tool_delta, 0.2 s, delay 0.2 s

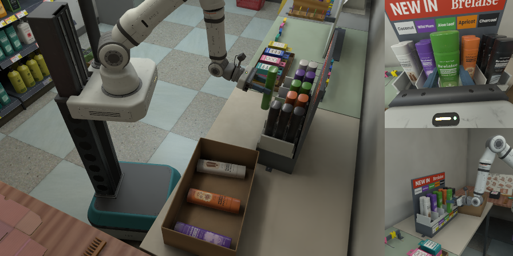R 301 711 940, 89 18 -42, -43 -1 -90, 48. Base. Camera 937, -1 71 71, 100 1 0

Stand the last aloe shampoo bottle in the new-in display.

R503501516500500500494 B500500500
